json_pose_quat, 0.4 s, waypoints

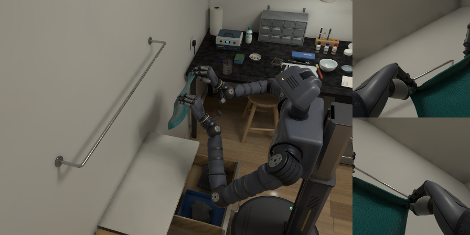R 577 -241 506, 98 17 10, -10 0 99, 0, tips 15 41 125, 22 53 126, 3 51 125, -12 47 122, -27 49 109. L 574 -43 505, 97 -23 10, 10 0 -99, 0, tips 12 -39 124, 21 -48 125, 3 -49 126, -13 -46 122, -28 -49 110. Base. Camera 159 1063 1458, 28 -68 -68, -94 -33 -6
{"right": {"position": [0.577, -0.241, 0.506], "rotation": [0.482, 0.427, 0.516, 0.566], "gripper": 0.000, "thumb": [0.015, 0.041, 0.125], "index": [0.022, 0.053, 0.126], "middle": [0.003, 0.051, 0.125], "ring": [-0.012, 0.047, 0.122], "little": [-0.027, 0.049, 0.109]}, "left": {"position": [0.574, -0.043, 0.505], "rotation": [0.468, -0.410, 0.531, -0.575], "gripper": 0.000, "thumb": [0.012, -0.039, 0.124], "index": [0.021, -0.048, 0.125], "middle": [0.003, -0.049, 0.126], "ring": [-0.013, -0.046, 0.122], "little": [-0.028, -0.049, 0.110]}, "base": [0.000, 0.000, 0.000]}

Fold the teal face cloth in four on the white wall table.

{"right": {"position": [0.548, -0.236, 0.486], "rotation": [0.405, 0.493, 0.579, 0.508], "thumb": [0.022, 0.085, 0.097], "index": [0.019, 0.026, 0.112], "middle": [0.005, 0.039, 0.118], "ring": [-0.012, 0.048, 0.122], "little": [-0.027, 0.048, 0.109]}, "left": {"position": [0.545, -0.036, 0.486], "rotation": [0.405, -0.489, 0.583, -0.507], "thumb": [0.021, -0.083, 0.098], "index": [0.018, -0.024, 0.111], "middle": [0.006, -0.035, 0.118]}}
